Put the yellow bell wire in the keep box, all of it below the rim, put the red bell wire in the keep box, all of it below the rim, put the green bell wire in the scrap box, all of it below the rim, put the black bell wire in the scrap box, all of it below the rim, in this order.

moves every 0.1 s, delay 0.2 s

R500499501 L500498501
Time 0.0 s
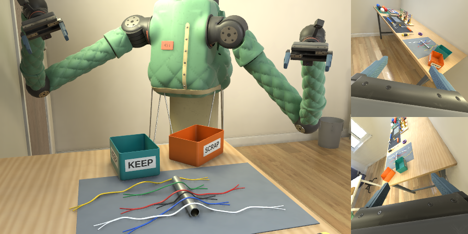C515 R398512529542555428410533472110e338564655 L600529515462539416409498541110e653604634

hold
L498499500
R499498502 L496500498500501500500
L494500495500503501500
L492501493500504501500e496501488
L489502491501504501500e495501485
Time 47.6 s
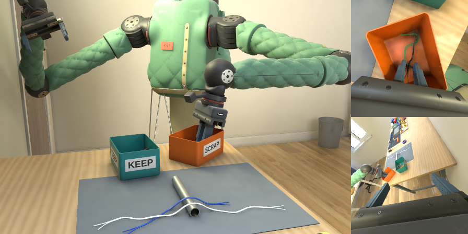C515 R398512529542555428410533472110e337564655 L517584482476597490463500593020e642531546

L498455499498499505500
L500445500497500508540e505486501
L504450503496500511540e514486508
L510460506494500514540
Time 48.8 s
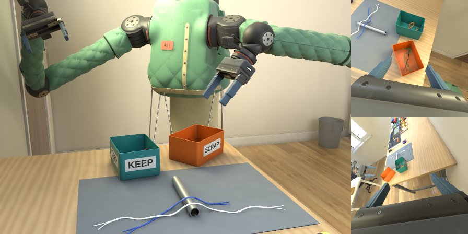C515 R398512529542555428410533472110e337564656 L526547485439575475462500593090e666520566

L509485505496500509500
L504492503
hold
L499498501
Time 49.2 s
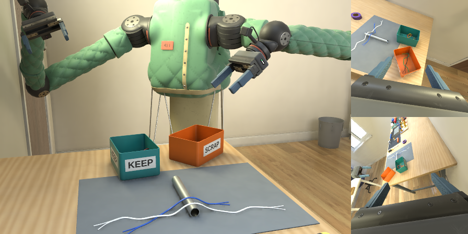C515 R398512529542555428410533472110e337564655 L531540488428562470462500593090e675516576

hold
hold
hold
hold
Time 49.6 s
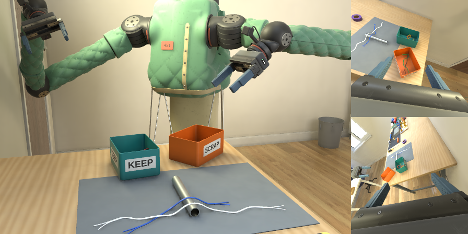C515 R398512528542555428410533472110e338564655 L531539488427562470462500593090e675516576

hold
hold
hold
hold
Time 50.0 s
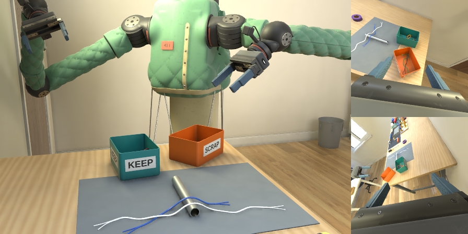C515 R398512528542555428410533472110e338564655 L532539488427562470462500593090e675516576

hold
hold
hold
hold
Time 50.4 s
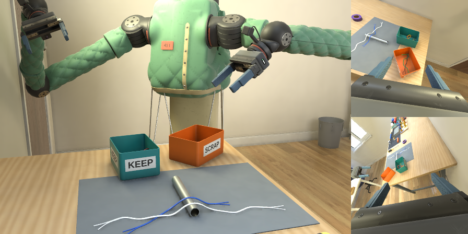C515 R398512528542555428410533472110e338564655 L532539488427562470462500593090e675516576

done
